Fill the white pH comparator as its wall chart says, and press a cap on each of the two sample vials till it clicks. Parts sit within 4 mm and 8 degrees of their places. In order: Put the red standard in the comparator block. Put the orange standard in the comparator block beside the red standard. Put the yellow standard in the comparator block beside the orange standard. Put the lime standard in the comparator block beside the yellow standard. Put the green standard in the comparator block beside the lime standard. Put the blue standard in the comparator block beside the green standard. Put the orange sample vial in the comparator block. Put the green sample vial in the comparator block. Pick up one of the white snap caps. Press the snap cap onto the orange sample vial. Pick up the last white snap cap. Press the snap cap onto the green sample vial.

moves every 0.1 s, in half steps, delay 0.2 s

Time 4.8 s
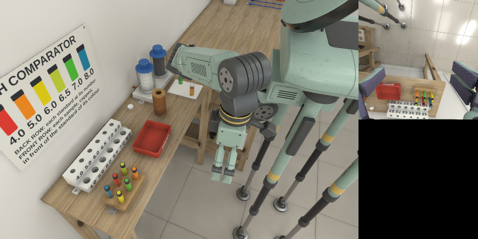C546 R527621336499600500473500404120e503603412

hold
B501503500
B504509500
B507518500
B510526500
B512532500
B514535500
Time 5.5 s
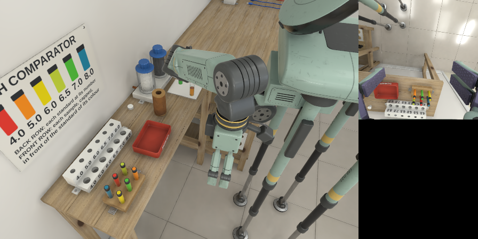C546 R524621332499600500473499404120e500603409

B514535500
B513534500
B511529500
B509523500
B505513500
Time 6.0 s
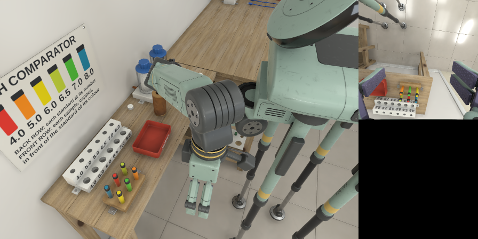C546 R512621316500600500473500404120e489603393

hold
hold
hold
hold
hold
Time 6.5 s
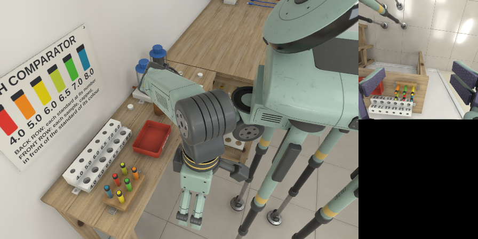C546 R509621312499600500473500404120e484603387

hold
R498500502500500500460
R488506508500500500460
R474512516500500500460
R454522530500500500460e486518538
R436530541500500500460e481524554
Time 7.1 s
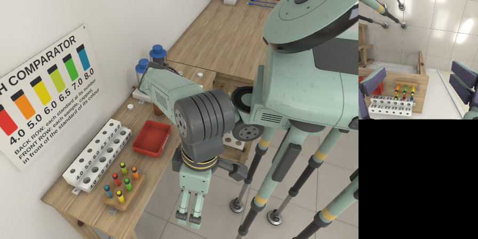C546 R508622312499600500473500404115e484604388

R421534549500502500460e479532562
R421536549500502500460e483532560
R417538551502502500460e485534562
R417538553502502500460e489534558
R417538551500502500500e499520560
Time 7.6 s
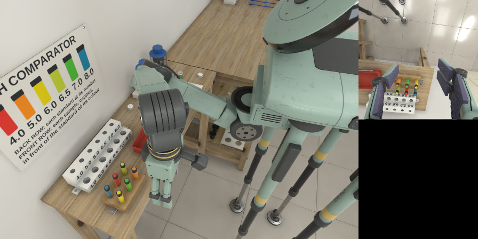C546 R490629323500600500472499404072e479611402

R417538551e509508564
R419536551
R419536549500502502500e508512546
R419540549e512504546
R423542549500502500500e508512538
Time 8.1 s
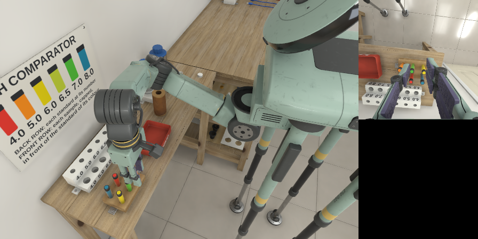C546 R468640337500600500471500404032e478617418

R438540539500502500500e500524526
R448538531
R468530520
R484522510
R494512504
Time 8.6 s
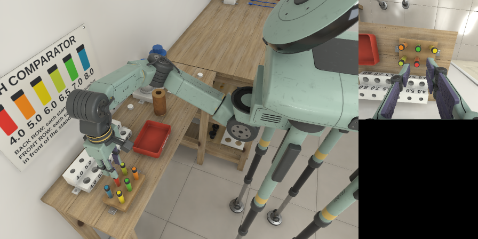C546 R449651349501600500469500405032e480622427

hold
hold
hold
hold
R500512500e502498504
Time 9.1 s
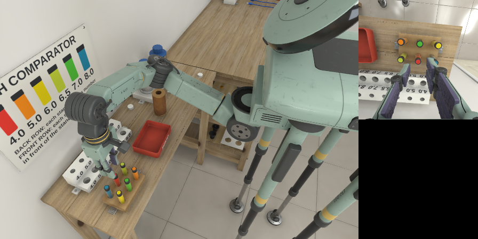C546 R447654350500600500469500405032e479624429

R500526500e506494510
R500542502e508494514
R498552502
R500550500
R500542500
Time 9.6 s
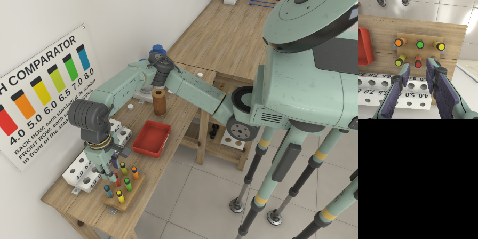C546 R447661351500600500469500405032e480623430

R500530500
R500518500
R500510500
hold
hold
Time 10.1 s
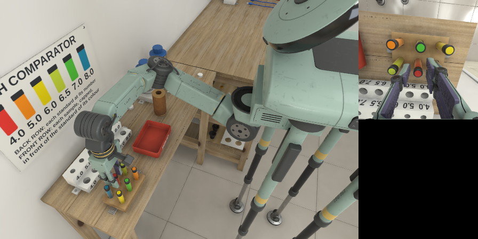C546 R447669351500600500469500405032e479627432

R500500500500500500467
hold
hold
hold
hold
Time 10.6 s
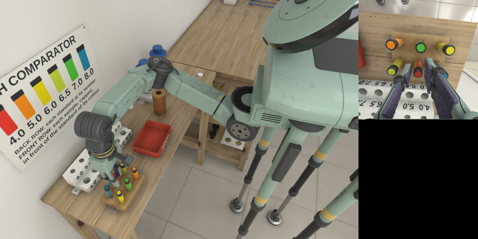C546 R446670351500600500469500405022e479628432

hold
hold
hold
hold
hold
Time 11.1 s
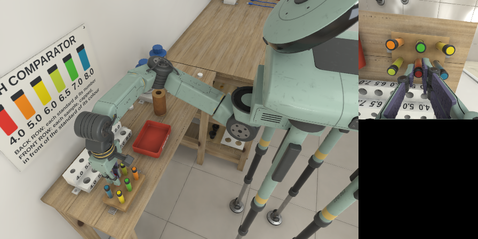C546 R446670351500600500469500405014e479628432

R500484500
R500466500
R500444500
R494430502
R468436508
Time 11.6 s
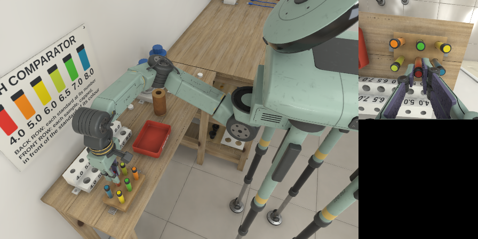C546 R447665351500600500469500405014e480626432

R440452513
R418472517
R406486521
R402496523
R402502523
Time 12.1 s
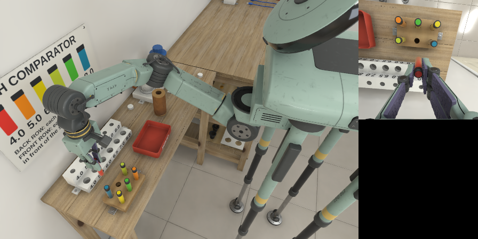C546 R432651354501600500469500405014e479620426

R414508519
R430510515
R452512511
R472512508
R486512504
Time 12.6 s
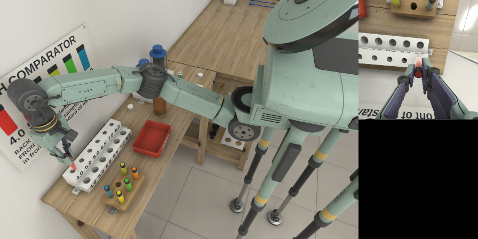C546 R410652359501600500469500405014e475622413

R496512500
R500508498
hold
hold
R500506500
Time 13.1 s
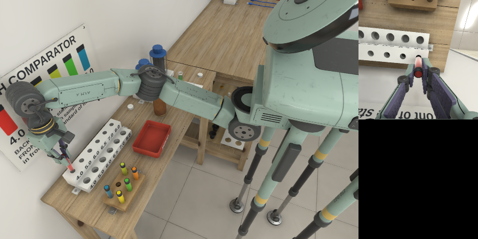C546 R407654360500600500469500405014e474623412

R500512498
R500520498
R500526500
R500530502
R500528500
R500520500
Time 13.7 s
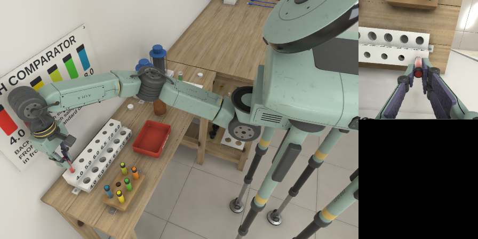C546 R407659359500600500469500405014e474625413

R500510500
hold
hold
R500504500500500500516
hold
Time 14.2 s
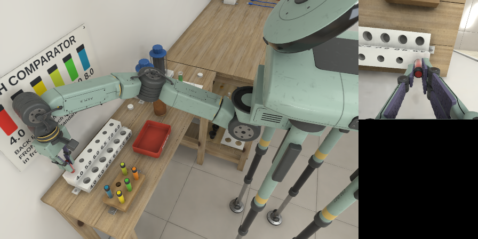C546 R407663359500600500469500405014e474627415

hold
hold
hold
hold
hold
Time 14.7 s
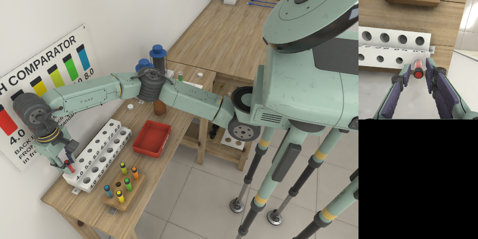C546 R407663359500600500469500405030e474628415

hold
R500486500
R502470500
R510452496
R524446490
R552458481
R578480477500500500503
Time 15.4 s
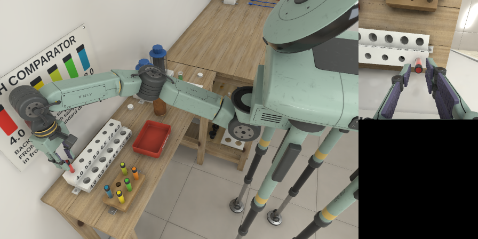C546 R409655359500600500469500405030e474625414

R592498477
R598508481
R602512489
R600512497
R598514503
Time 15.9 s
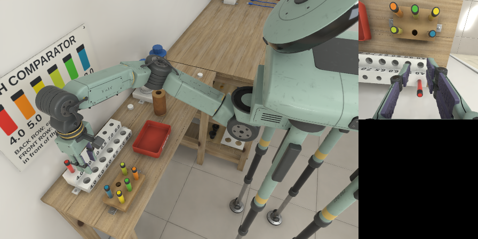C546 R432653353499600500469500405033e478621423

R596516509
R584516515
R568516515
R546516510
R526514506
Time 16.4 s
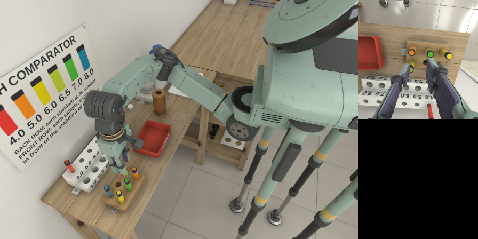C546 R456656355499600500469499405033e484621436

R512508504
hold
hold
hold
R500514500
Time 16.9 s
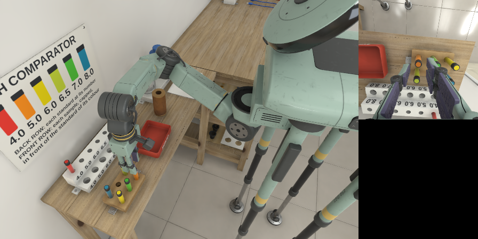C546 R461659357500600500469500405033e486622440

R500530498
R500540500
R500542500
R500534500
R500524500
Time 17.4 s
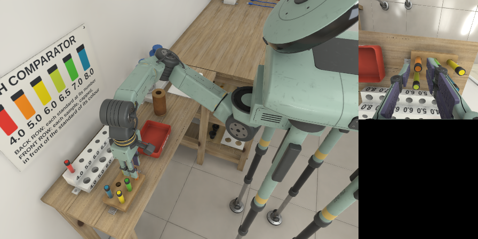C546 R461665356500600500469500405033e485625441

hold
R500502500
R500500500500500500467
hold
hold
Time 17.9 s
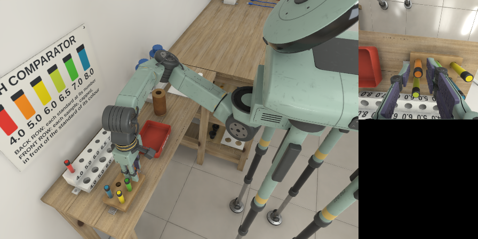C546 R461670356500600500469500405033e484627442

hold
hold
hold
hold
hold
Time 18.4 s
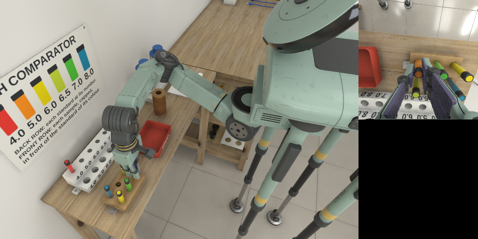C546 R461670356500600500469500405014e484628442

hold
hold
R500484500
R500462500
R498434500
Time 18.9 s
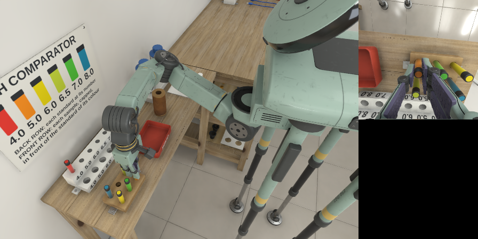C546 R461669356500600500469500405014e484628442

R494416502
R474410508
R450418513
R424446519
R406476525
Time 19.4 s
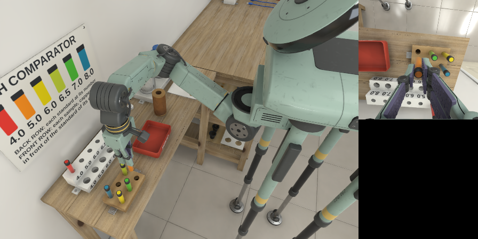C546 R457649358500600500469500405014e486620439

R400504527
R396518529
R398526527
R402530527
R414530525
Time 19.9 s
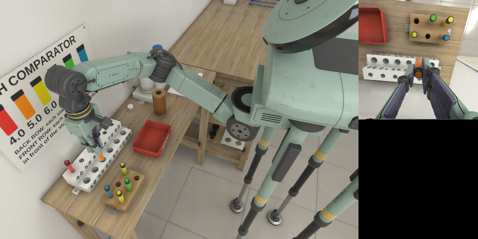C546 R432646364501600500469500405014e482620431

R428528521
R450524513
R470520508
R486518504
R496514502
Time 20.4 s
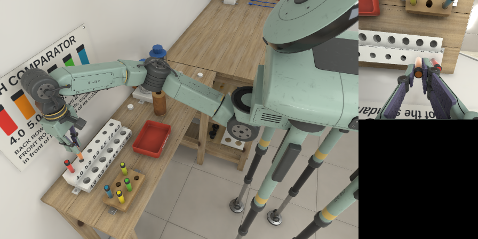C546 R413653370501600500469500405014e478624424

hold
hold
hold
R502506498
R502512498
R502520500
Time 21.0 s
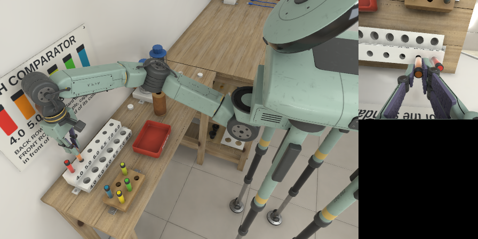C546 R412655370500600500469500405014e477625424

R500524500
R500528500
R500528500
R500520500
R500510502
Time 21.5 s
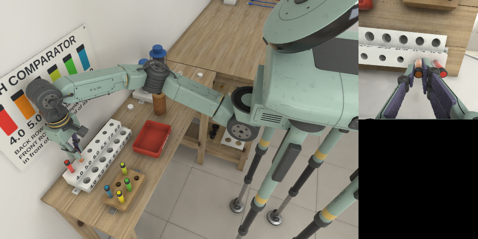C546 R412661370500600500469500405014e477628426

hold
hold
R500506500500500500516
hold
hold
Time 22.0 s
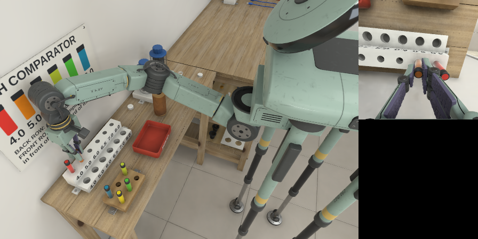C546 R412663370500600500469500405014e477629427

hold
hold
hold
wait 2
R500486500
R500468500
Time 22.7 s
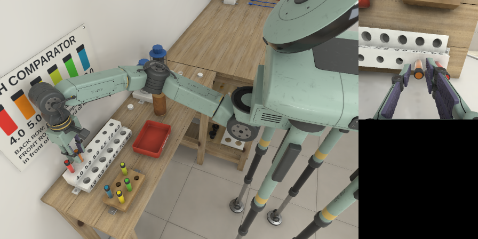C546 R412663370500600500469500405030e477629428

R504452496
R510446490
R532456472
R557474453502500498503
R571492441
